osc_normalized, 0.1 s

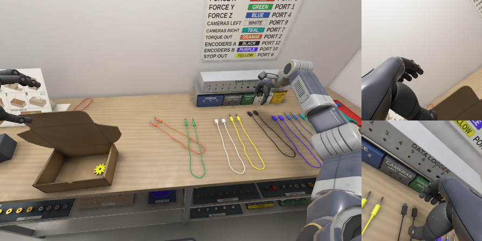R 694 -470 1032, 0 0 -100, 99 -11 0, 60, tips 15 9 124, 21 84 125, 4 85 125, -12 85 122, -28 87 109. L 450 362 1246, 63 -12 -76, -75 13 -65, 80, tips 15 1 124, 21 -94 126, 4 -94 125, -13 -94 122, -27 -94 107. Base. Head -5 44. Camera 115 -4 1470, 71 -6 -70, -9 -100 0

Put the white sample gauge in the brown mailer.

[0.000, 0.000, 0.000, 0.000, 0.000, 0.000, -0.26, 0.000, 0.000, 0.000, 0.000, 0.000, 0.000, 0.000, 0.000, 0.000, 0.000, 0.000, 0.000, 0.000, 0.000, 0.000, 0.000, -0.002, 0.001, 0.000, 0.000, 0.000, -0.66, 0.000, 0.000, 0.000, 0.000, 0.000, 0.000, 0.000, 0.000, 0.000, 0.000, 0.000, 0.000, 0.000, 0.000, 0.000, 0.008, -0.173, 0.000, 0.000, 0.000]
